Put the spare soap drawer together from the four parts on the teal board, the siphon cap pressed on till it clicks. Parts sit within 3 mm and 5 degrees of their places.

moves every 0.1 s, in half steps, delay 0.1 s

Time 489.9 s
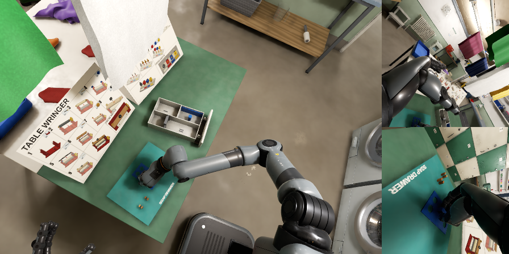C566 R479743291463589524444499417012t517532624i525561625m506559625r487541567e596689306 L444647239537496593592489462096t517513622i529394624m506393625r482393621e503694134

Ri500495500
Ri499494500
Ri499494500
Rt501510498i500497499m500495498r500500499
Rt502518494i500494496m500492496r500500497
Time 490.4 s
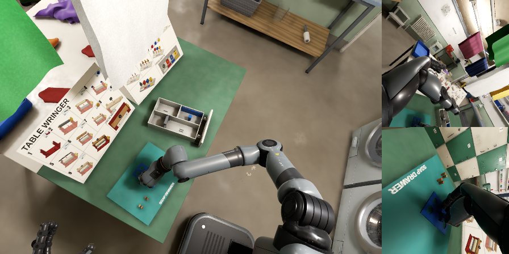C566 R479743291463589524444499417010t517529624i524555626m506558625r487541567e596689306 L444647239537496593592489462096t517513622i529394624m506393625r482393621e503694134

R501502502t503525491i499491495m500490495
R501488502t502523492r500500497
R503470503t502521493r500500497
R514450518501498502500t501514495i499493497m500494497r500500497
R529442540499494503500r500500497e529462525
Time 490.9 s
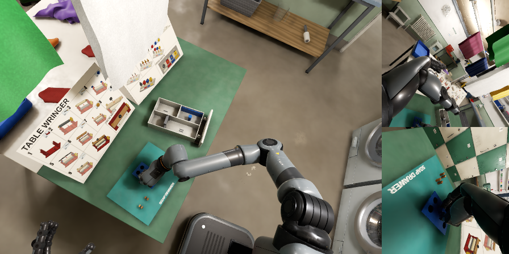C566 R479740292463590525444500417006t517533623i524556625m506556624r487541562e596688307 L444647239537496593592489462096t517513622i529394624m506393625r482393621e503694134

R542448563499492503500t502515495i499492497m500493497r500500497e541452527
R553460580496490501500t502518494m500492496e547446527
R558468589496490501500t502519494i499490496m500491496r500501498
R558470589497490503500t502520493i499489496m500490495r500501498
R558470589497490503500
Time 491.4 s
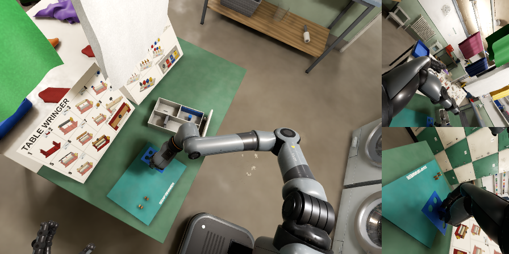C566 R490728309459589520450497413007t517533623i524556625m506556624r487541558e607676314 L444647239537496593592489462096t517513622i529394624m506393625r482393621e503694134

R561470590496490501500r500501499
R561472592496488501500
R560472593496488501500
R559472591496490501500
R559472591496490501500
